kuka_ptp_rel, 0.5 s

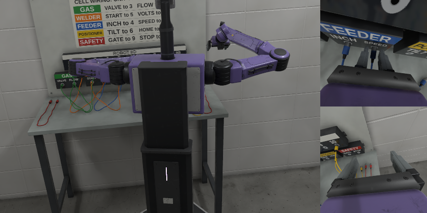R joints 99 72 102 125 45 76 25, 556 -224 1108, 79 18 -59, 23 -97 0, 94. L joints 87 69 83 119 19 79 54, 576 305 911, 68 17 -71, 25 -97 0, 30. Torso joints 701. Base. Camera -1446 -211 1628, 90 16 -41, 15 -99 -6

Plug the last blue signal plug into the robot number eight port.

R: PTP_REL {A1 1.62, A2 -5.19, A3 -1.19, A4 0.44, A5 -3.95, A6 5.31, A7 3.80}
R: GRIP(80.0)
L: PTP_REL {A1 3.02, A2 2.45, A3 0.82, A4 4.44, A5 1.35, A6 4.06, A7 -2.27}
